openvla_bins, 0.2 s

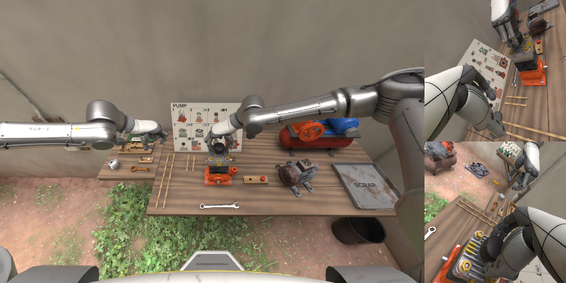R 31 27 676, 1 65 76, -100 -6 6, 49, tips 13 18 134, 26 84 136, 7 83 135, -11 44 69. L -234 17 652, 0 65 76, -79 46 -40, 13, tips 16 -30 122, 18 -72 123, 7 -47 80, -11 -43 71. Base. Head 0 49. Camera 781, 0 -66 -75

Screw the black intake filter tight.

128 128 128 128 86 78 120 128 128 128 128 128 128 128 128 128 128 128 128 128 128 128 128 128 128 34 128 128 128 128 128 128 128 128 128 128 128 128 128 128 128 128 128
